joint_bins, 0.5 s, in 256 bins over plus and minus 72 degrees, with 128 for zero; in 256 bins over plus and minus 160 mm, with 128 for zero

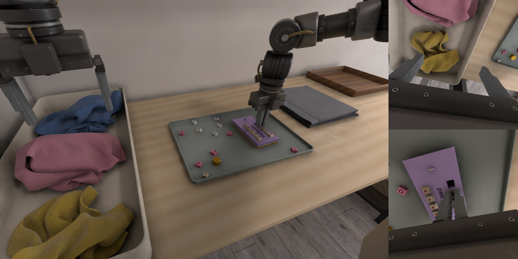R joints 92 74 -107 99 -74 -2 -43, 415 -548 44, 1 -1 -100, -39 -92 0, 7. L joints 120 -11 -116 70 -70 39 150, 547 -33 253, 0 0 -100, -36 -93 0, 110. Torso joints 690. Camera 192 21 423, 56 -58 -59, -71 -70 1

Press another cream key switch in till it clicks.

140 126 127 145 118 129 137 55 128 130 130 132 128 126 130 255 129
